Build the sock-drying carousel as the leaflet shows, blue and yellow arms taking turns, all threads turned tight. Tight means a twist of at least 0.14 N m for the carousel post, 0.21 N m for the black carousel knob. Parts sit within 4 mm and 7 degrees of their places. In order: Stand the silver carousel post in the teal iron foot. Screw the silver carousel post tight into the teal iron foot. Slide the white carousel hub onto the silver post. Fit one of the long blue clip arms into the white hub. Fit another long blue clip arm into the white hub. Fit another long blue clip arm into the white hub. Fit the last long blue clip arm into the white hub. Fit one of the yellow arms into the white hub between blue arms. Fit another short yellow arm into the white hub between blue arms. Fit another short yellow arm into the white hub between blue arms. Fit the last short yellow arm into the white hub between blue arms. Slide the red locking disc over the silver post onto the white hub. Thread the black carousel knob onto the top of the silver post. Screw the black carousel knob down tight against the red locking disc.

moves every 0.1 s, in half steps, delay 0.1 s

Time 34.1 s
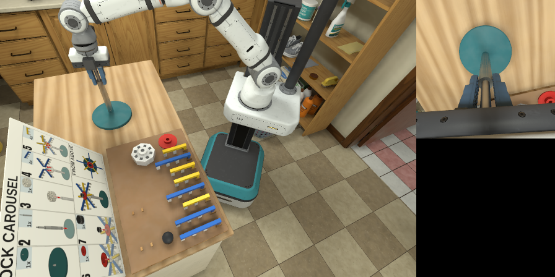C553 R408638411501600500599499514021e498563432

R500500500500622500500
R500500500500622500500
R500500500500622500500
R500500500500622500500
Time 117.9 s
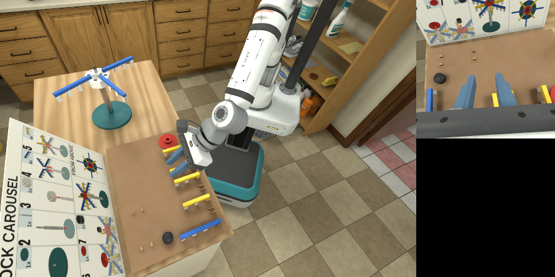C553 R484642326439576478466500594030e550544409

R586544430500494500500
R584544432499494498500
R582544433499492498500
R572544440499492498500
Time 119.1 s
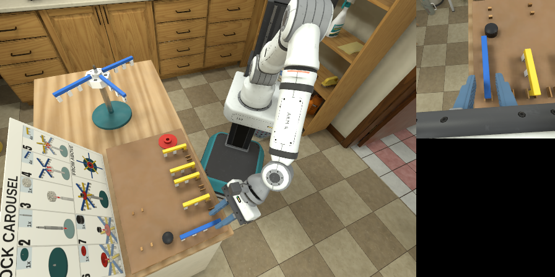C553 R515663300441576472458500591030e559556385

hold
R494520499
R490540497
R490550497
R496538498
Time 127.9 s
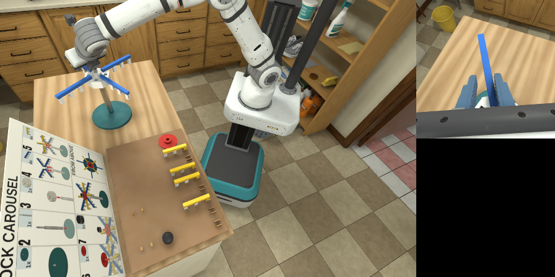C553 R393626418448575541562500579030e507556425

R492498464
R501500470498494501500
R504500475
R502500486500496500500
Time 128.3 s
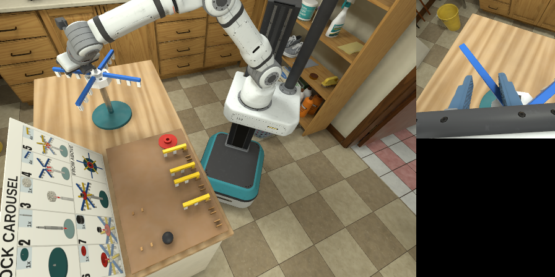C553 R391626411447575539559500581039e505559422

hold
hold
hold
R501474502
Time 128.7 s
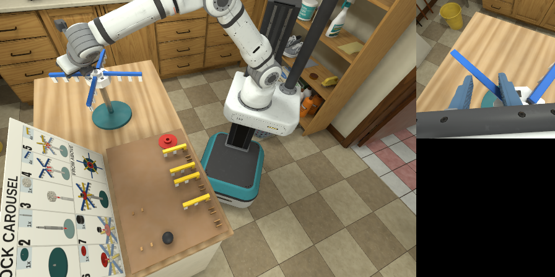C553 R391626409446575539558500582039e506559422

R504448499500496500491
R519426492500488500500
R541428481500480500500
R570450468499474498500
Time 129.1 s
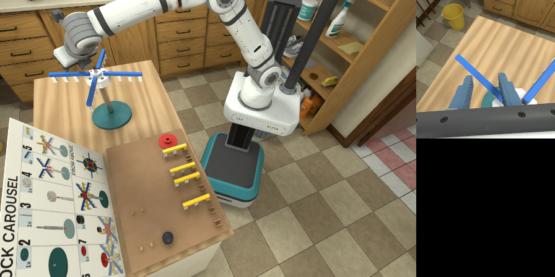C553 R392618409445575537555500584038e509556423

R593480459500472497500
R606498455500472497500
R606500453500472497500
R607500454499472498500
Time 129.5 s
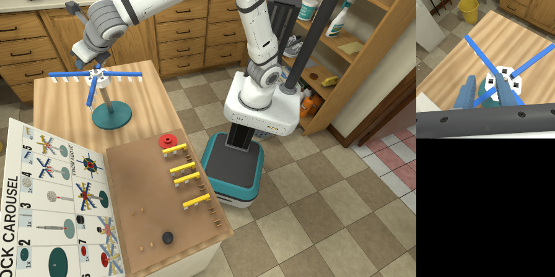C553 R409612401440575526539499592030e525546427

R607500454499472498500
R607504454500472497500
R604508454499472496500
R603522455499474496500
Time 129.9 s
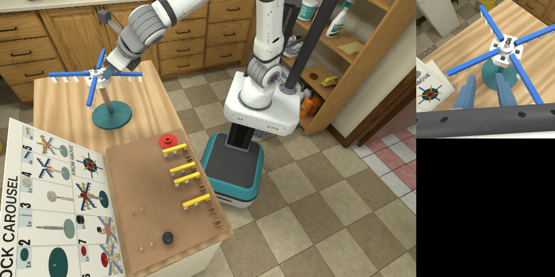C553 R430612392436576514520499598030e542538432

R599538457499474496500
R589560460500472497500
R578574462499472498500
R570586468499472498500
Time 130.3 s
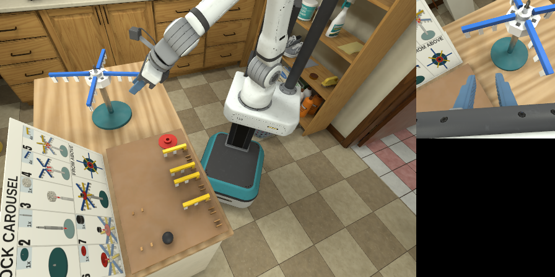C553 R450619384436577502501499600030e553536437

R567590470499472496500
R564594470499472496500
R564594470500472497500
R566594469499472498500
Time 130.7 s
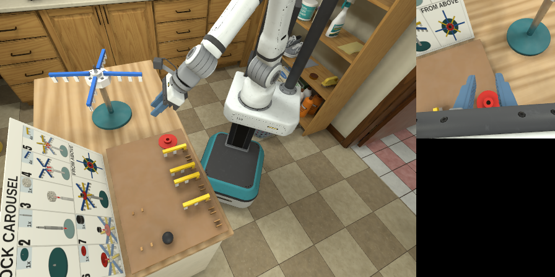C553 R464636377438578489482499598030e554536436

R565590471499472498500
R559580473499476498500
R553568475500478497500
R542550480499484498500
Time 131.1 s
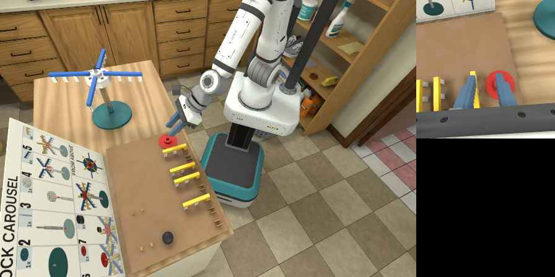C553 R477654372442578478464499593030e550537430

R531536485499490498500
R519520492
R508508494
hold
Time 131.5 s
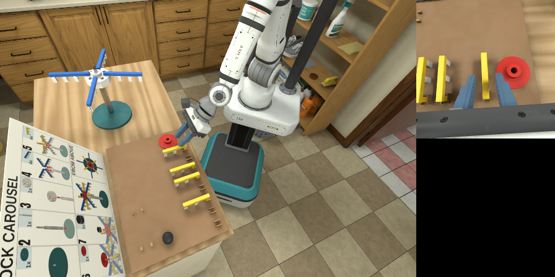C553 R484662369445579474457500590030e548539425

hold
hold
R497522500
R495542496
